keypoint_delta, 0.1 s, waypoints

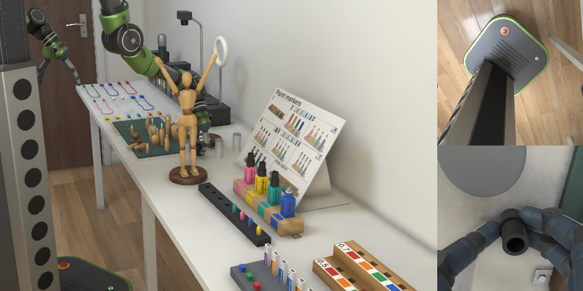R -65 676 1817, -4 100 6, -56 -7 83, 15, tips 0 -16 145, 12 17 147, -12 16 147. L -596 454 1942, 0 100 0, 100 0 1, 126, tips 0 75 145, 12 -74 147, -12 -74 147. Base. Camera 697, 0 34 94, 100 -1 0

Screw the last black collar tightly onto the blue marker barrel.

R511463521486499506500501479t500514495i500488496m500489496 L500500499500500501500500501 B500499500
